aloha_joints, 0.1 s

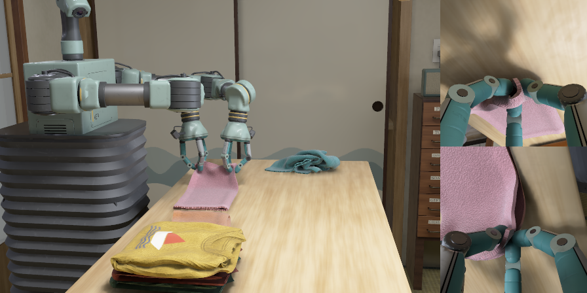R joints 89 -7 -96 102 -138 118 123, 383 92 885, 16 -15 -98, -58 79 -22, 2, tips 0 -14 145, 5 4 141, -6 3 141. L joints 84 29 -88 95 -117 101 37, 492 88 883, -12 -17 -98, 99 4 -13, 8, tips 0 15 145, 11 -4 143, -9 -4 143. Torso joints 332. Base. Camera 764 -1525 1290, -18 96 -20, 98 18 -3
[1.459, 0.509, -1.527, 1.655, -2.035, 1.754, 0.640, 0.06, 0.000, 0.015, 0.145, 0.011, -0.004, 0.143, -0.009, -0.004, 0.143, 1.552, -0.115, -1.677, 1.777, -2.411, 2.057, 2.139, 0.01, 0.000, -0.014, 0.145, 0.005, 0.004, 0.141, -0.006, 0.003, 0.141, 0.332, 0.000, 0.000, 0.000]

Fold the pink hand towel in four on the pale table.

[1.528, 0.440, -1.561, 1.629, -2.043, 1.829, 0.661, 0.00, 0.000, 0.009, 0.142, 0.002, -0.001, 0.139, -0.001, -0.001, 0.139, 1.560, -0.035, -1.617, 1.879, -2.408, 2.045, 2.167, 0.05, 0.000, 0.006, 0.134, -0.012, -0.007, 0.129, 0.012, -0.007, 0.128, 0.332, 0.000, 0.000, 0.000]
